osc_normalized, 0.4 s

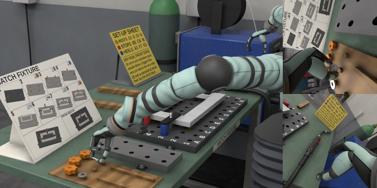R 411 -440 187, 0 0 -100, 100 -8 0, 64, tips 13 1 104, 18 78 105, 3 77 105. L 473 600 22, 4 40 -91, -100 8 -1, 13, tips 13 -21 104, 12 -56 105, 6 -37 54. Base. Camera -351 1454 623, 58 -75 -32, -79 -61 0

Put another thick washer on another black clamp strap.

[0.000, 0.000, 0.000, 0.000, 0.000, 0.000, -0.59, 0.000, 0.000, 0.000, 0.000, 0.000, 0.000, 0.000, 0.000, 0.000, 0.007, -0.025, 0.137, 0.000, 0.000, 0.000, 1.00, 0.000, 0.000, 0.000, 0.000, 0.000, 0.000, 0.000, 0.000, 0.000, 0.000, 0.000, 0.000]
